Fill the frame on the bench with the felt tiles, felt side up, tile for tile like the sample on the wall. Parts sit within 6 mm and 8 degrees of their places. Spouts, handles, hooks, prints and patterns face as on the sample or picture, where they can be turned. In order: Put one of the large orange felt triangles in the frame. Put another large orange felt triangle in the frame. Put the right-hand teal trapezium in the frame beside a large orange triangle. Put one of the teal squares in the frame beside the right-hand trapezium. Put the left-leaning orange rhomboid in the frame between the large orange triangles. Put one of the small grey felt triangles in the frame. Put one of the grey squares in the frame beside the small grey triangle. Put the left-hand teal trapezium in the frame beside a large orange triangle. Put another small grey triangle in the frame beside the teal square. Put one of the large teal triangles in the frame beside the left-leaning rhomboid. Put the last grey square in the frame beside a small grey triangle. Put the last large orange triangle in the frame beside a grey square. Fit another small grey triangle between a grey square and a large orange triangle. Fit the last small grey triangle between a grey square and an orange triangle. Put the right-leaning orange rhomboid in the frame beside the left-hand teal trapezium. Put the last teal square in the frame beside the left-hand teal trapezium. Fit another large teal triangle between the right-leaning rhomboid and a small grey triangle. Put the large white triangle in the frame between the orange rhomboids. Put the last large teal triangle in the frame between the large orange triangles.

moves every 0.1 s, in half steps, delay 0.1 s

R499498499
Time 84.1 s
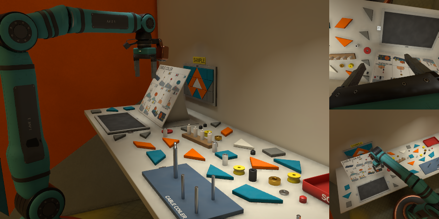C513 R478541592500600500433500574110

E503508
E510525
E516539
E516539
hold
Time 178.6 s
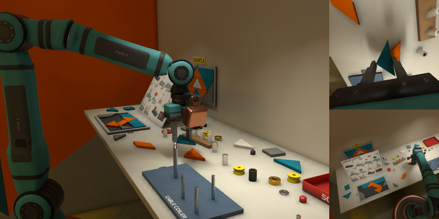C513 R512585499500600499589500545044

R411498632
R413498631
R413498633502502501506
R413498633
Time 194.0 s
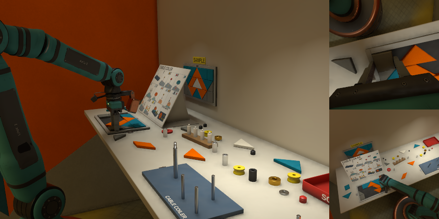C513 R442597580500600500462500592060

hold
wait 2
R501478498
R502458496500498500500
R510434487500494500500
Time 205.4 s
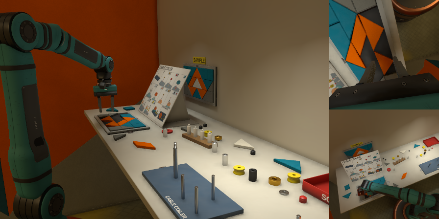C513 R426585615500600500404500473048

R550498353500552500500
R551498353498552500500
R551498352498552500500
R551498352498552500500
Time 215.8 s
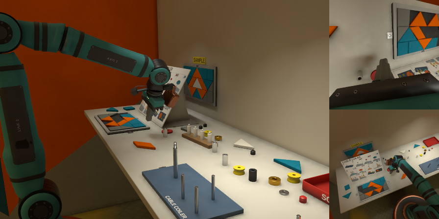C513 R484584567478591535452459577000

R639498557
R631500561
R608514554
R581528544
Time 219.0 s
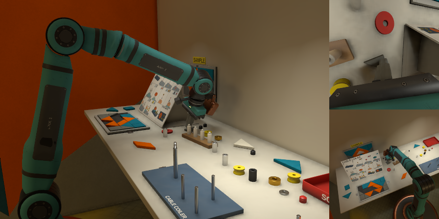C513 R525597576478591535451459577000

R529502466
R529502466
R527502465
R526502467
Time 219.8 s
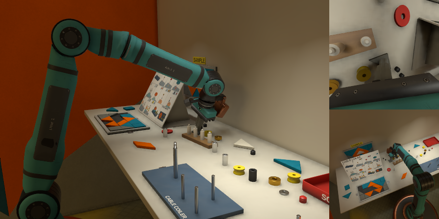C513 R534597566478591535451458577000

R499482497496492495500
R496484502495482490500
R494492501489468484500
R494494501486456481500
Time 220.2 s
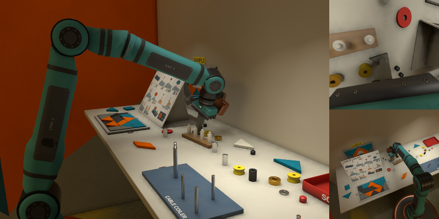C513 R535595566479592532445462575000

R493494499484450478500
R493496502483448477500
R493496501482448475500
R493496501483448475500
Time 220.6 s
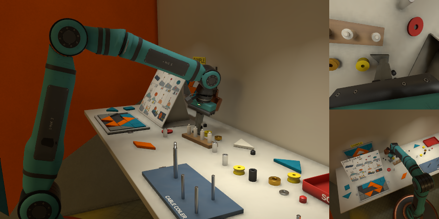C513 R534595565484597517422477558000

R493496500483448475500
R493496500484448477540
R494496501486456480540
R496496501490466485540
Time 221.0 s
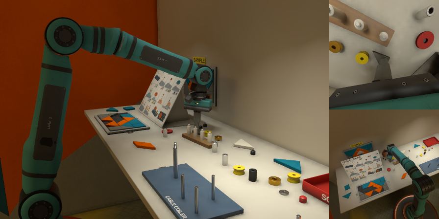C513 R533595566495600504405494532000

R498498501493480492540
R498498499497492497540
R498498498500498498540
hold
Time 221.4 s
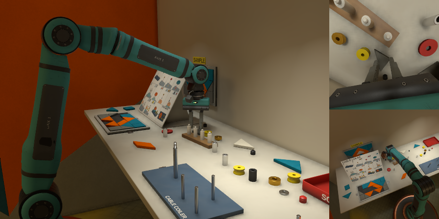C513 R533595566500600500402500521040

hold
hold
hold
R498508502500502500500
R501516504500504500496
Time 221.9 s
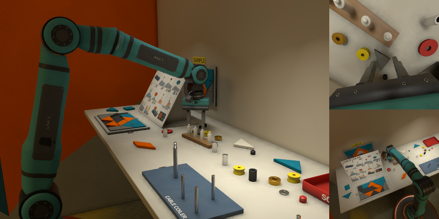C513 R533595566500600500402500521048

R501522504
R500518502500502500496
R498512500
R498506500500500500496
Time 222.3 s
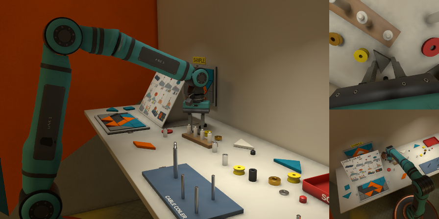C513 R533598566500600500403500523039

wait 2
R498502500500500500496
R498502500500500500496
R498502500500500500505
R498498500
R496484501500500500505
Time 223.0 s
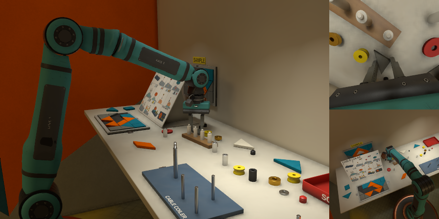C513 R533599566500600500403500523035

R496462501
R496428499500500500505
R493404496500498500500
R476400485500492500505
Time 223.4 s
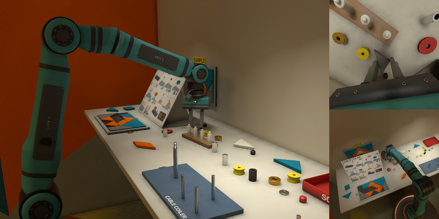C513 R533592566500600500403500523033

R454414468500482500500
R419444448500470500500
R392472433500458500505
R369490429500452500500
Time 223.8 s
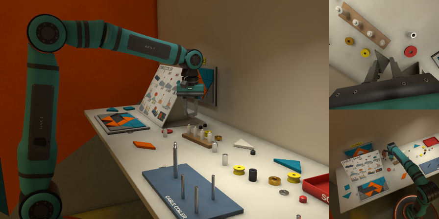C513 R524578560500600500401500510031

R359496434500450500500
R352498445498448500505
R349498459498448500500
R343500479500448502500
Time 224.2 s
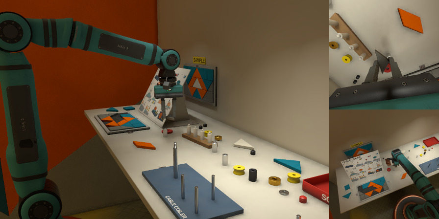C513 R500578549501600500402501480030

R342498498500448502500
R346498521499448502500
R350498543500448500505
R359498565502448501500
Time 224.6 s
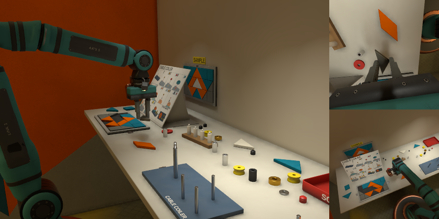C513 R474578550501600500413500451029

R367498582501448503500
R378498599500446503500
R388500612500448503500
R399506623501448501500
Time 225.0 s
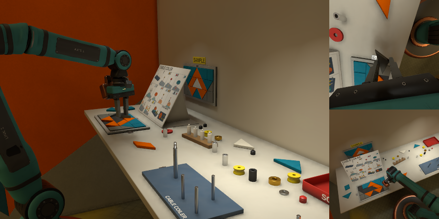C513 R452578564501600499433500426029

R410518623501450502500
R428546609502456503500
R446570587502466503500
R468576555
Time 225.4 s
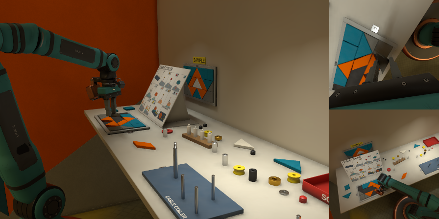C513 R437583583501600499456500410029

R485562529503492501500
R494536511502498499500
hold
R498504501
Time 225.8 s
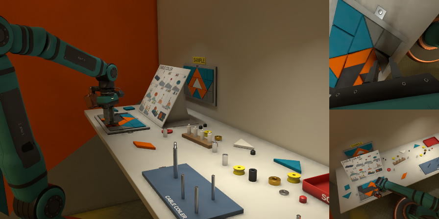C513 R434593589500600500462500408029

hold
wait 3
R501498497
hold
hold
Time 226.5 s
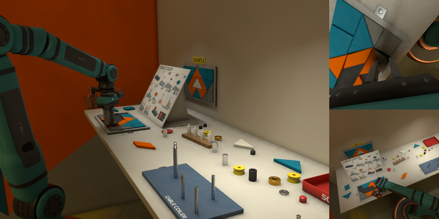C513 R434593589500600500462500408029

hold
R502504499
R503510501
R503512501
R500510500
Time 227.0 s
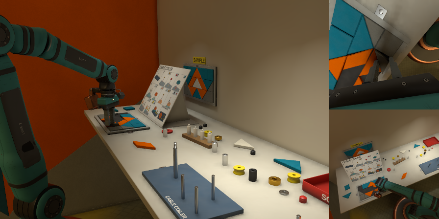C513 R435595589500600500461500408029

hold
R499502498501500502513
hold
hold
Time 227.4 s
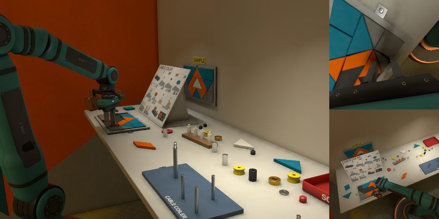C513 R435596589500600500462500408042

hold
hold
hold
R499478498
R500456496
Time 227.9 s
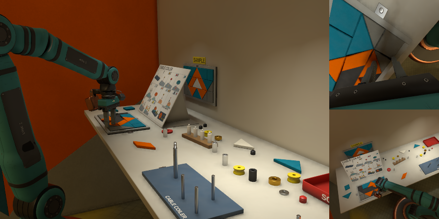C513 R435596589499600500462500408042

R509440485
R520440466499500498506
R543458437
R563476407
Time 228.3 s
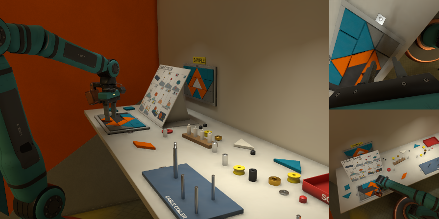C513 R437587586500600500462500408048

R577492383500500500500
R584498374
R586500369
R588500368
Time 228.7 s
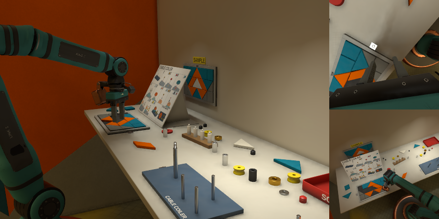C513 R450585567499600501462501408048

R588500368
R588498368
R588500368
R585502372
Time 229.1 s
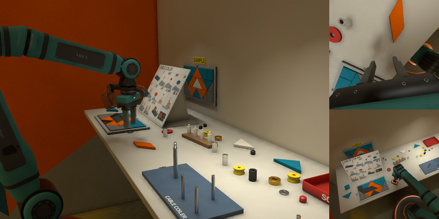C513 R465585545499600501462501408048

R573520390
R557538413
R534550447
R517550473
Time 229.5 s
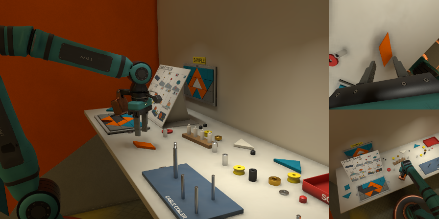C513 R477589527499600501462501408048

R504534490
hold
hold
hold
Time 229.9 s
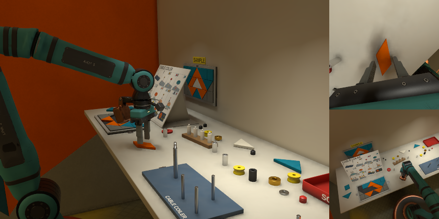C513 R479595525500600500462500408048

R498510501
R498520501500500500496
R498526501
R500522500500500500496
R499514498500500500496
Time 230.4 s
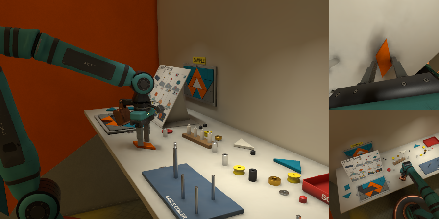C513 R479598525500600500462500408044

R499508498
R497502499500500500496
hold
R498500501500500500496
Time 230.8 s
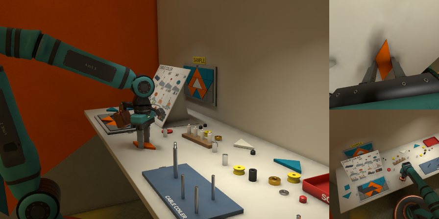C513 R479600525500600500462500408038

hold
R500500500500500500496
R499498498500500500505
R499482498
R498460501
R492432512500500500505
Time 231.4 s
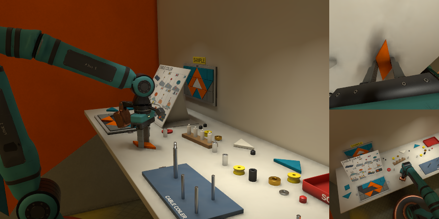C513 R479598525499600500462500408036

R484418530
R472432564
R460456597500500500505
R449480623
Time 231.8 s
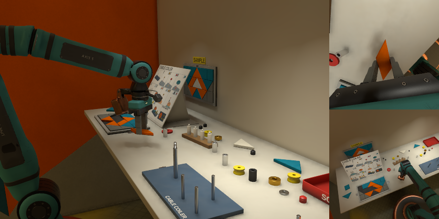C513 R476587532500600499461499408034

R442494637502500499500
R440498640503500501505
R438500643
R440498642
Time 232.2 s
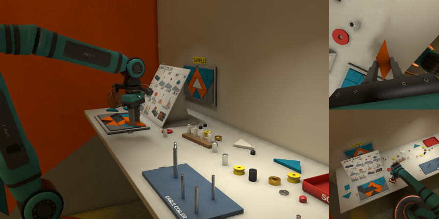C513 R467585555500600499461499408033

R439500645503500501505
R439500643
R439500643
R439500643503498501500
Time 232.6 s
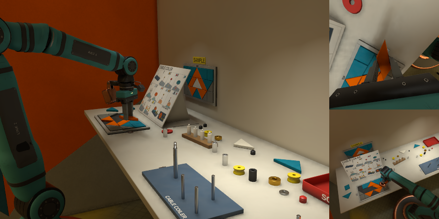C513 R457585579500600499461499408031

R441500642503498501505
R440500642
R441498644
R440500644
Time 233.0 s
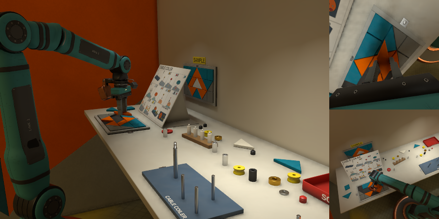C513 R447585604500600499462499408030

R442502637
R450518616502500499505
R462532587
R478544550
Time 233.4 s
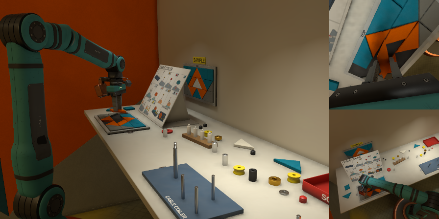C513 R438587626500600500462500408030

R490544524501500502500
R498532505
hold
hold
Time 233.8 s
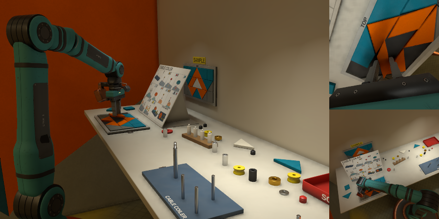C513 R436594631500600500462500408029

hold
hold
R501504497502504499500
R501510497502508499500
R501514497
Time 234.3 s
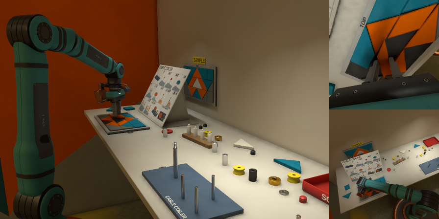C513 R436594631500600500461500408029

R501514497500506500500
R501512497
R501506497500500500512
hold
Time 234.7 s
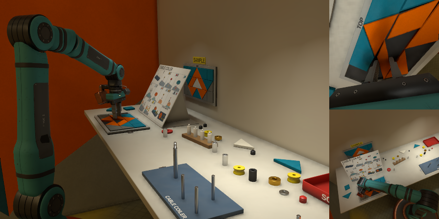C513 R436597631500600500458500409031

R499500498500500500500
hold
hold
hold
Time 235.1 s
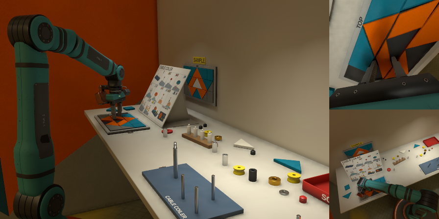C513 R436597631500600500458500409041

R501478497
R500456500
R502422510500504500500
R504404527500508500523
R507408561500518500500
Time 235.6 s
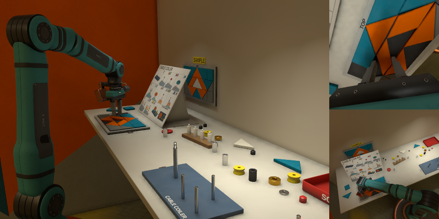C513 R436591631500600500458500409042

R511428590500526500500
R512458615500534500500
R514480628500536500500
R514492632500538500500
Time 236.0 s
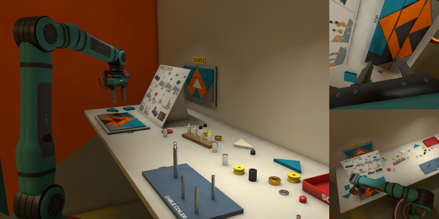C513 R438578647500600500443500418065

R515498633500538500500
R515498632502538499500
R514500634503538500500
R514510630503538500500
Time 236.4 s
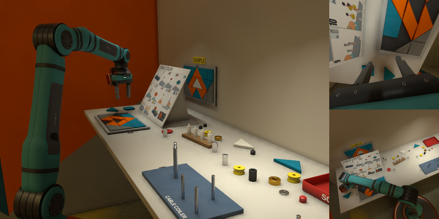C513 R440577668500600499428499431065

R513528622502536501500
R512558603500530500500
R509580579500522500500
R505578545501514498500
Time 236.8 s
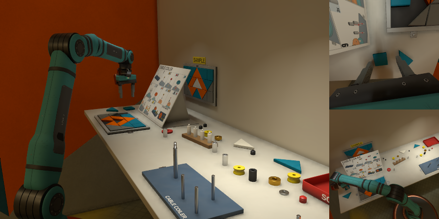C513 R443584691500600499414499449065

R501562522
R500532504503502499500
hold
hold
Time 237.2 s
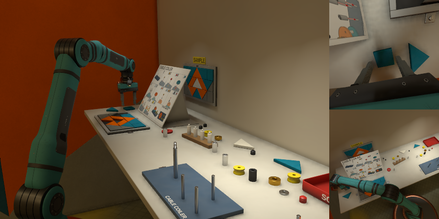C513 R443594696500600500412500453065

R499498497
hold
R499500497
R500508496
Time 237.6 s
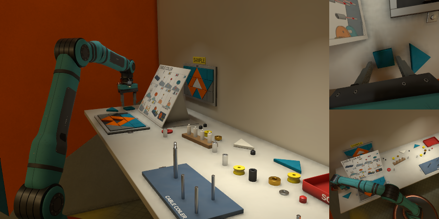C513 R443595696500600500412500453065

R500518496500500500495
R500524496
R499522497
R499514497500500500495
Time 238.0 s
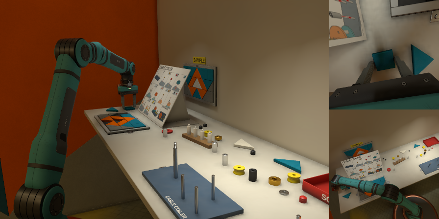C513 R443598696500600500412500453060

R499506497
R499502497500500500495
hold
hold
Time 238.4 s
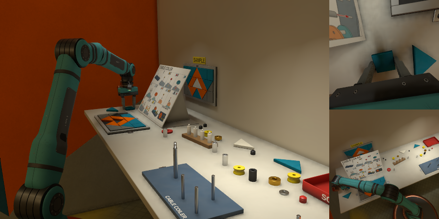C513 R443599696500600500412500453053

R499500497500500500495
hold
R499498497500500500505
R501482498
R499460497500500500505
R489430487
